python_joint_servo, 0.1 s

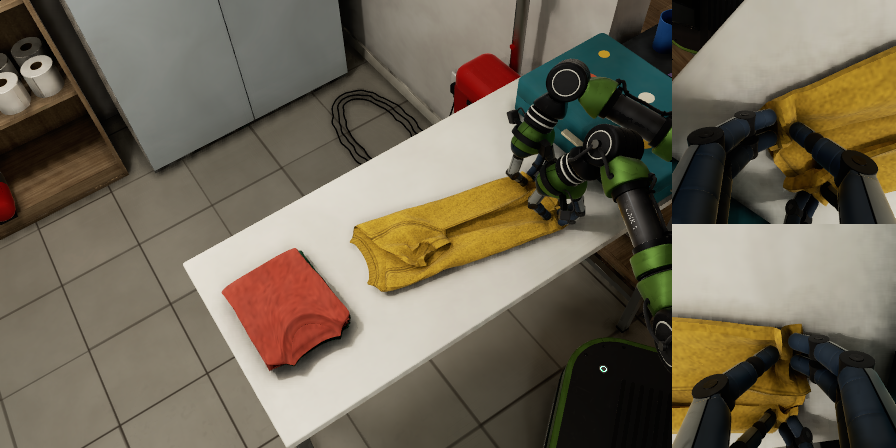R joints 13 -8 112 35 -87 123, 430 -238 21, -6 3 -100, -66 -75 2, 9, tips 0 -13 146, 12 13 147, -12 13 147. L joints -60 8 95 -34 -85 -111, 362 -156 21, -2 -7 -100, 98 18 -3, 11, tips 0 14 145, 12 -16 146, -12 -13 147. Torso joints 632. Base. Camera 360 689 1136, 30 -50 -81, -92 -37 -12
right.servo_j([0.233, -0.142, 1.962, 0.614, -1.520, 2.147])
right.gripper.move(0.009)
right.move_thumb(0.000, -0.013, 0.146)
right.move_index(0.012, 0.013, 0.147)
right.move_middle(-0.012, 0.013, 0.147)
left.servo_j([-1.045, 0.137, 1.654, -0.602, -1.488, -1.932])
left.gripper.move(0.011)
left.move_thumb(0.000, 0.014, 0.145)
left.move_index(0.012, -0.016, 0.146)
left.move_middle(-0.012, -0.013, 0.147)
torso.move(0.632)
base.move(0.000, 0.000, 0.000)

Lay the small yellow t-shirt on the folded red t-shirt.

right.servo_j([0.222, -0.137, 1.953, 0.611, -1.513, 2.155])
right.gripper.move(0.000)
right.move_thumb(0.000, -0.007, 0.146)
right.move_index(0.012, 0.008, 0.147)
right.move_middle(-0.012, 0.007, 0.147)
left.servo_j([-1.035, 0.141, 1.642, -0.598, -1.479, -1.937])
left.gripper.move(0.002)
left.move_thumb(0.000, 0.009, 0.145)
left.move_index(0.012, -0.012, 0.147)
left.move_middle(-0.012, -0.007, 0.147)
base.move(0.000, 0.000, 0.001)
